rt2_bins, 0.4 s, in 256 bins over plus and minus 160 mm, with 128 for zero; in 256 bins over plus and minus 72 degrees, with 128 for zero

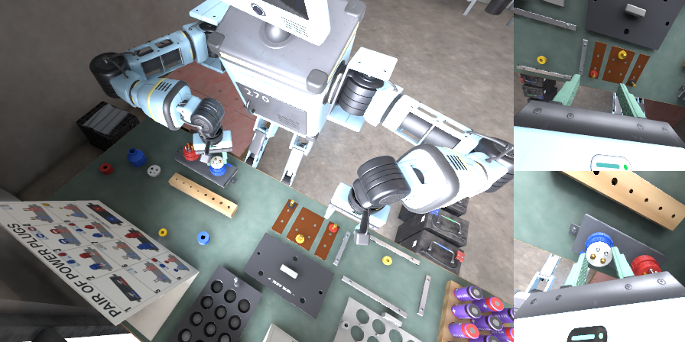R 345 -66 77, -1 0 -100, 62 -78 -1, 44. L 377 360 174, -1 -1 -100, 1 -100 1, 68. Base. Camera 686 270 754, -47 -25 -85, -51 86 3

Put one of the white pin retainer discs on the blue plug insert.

0 128 128 128 128 128 128 119 128 128 128 128 128 128 98 128 128 128
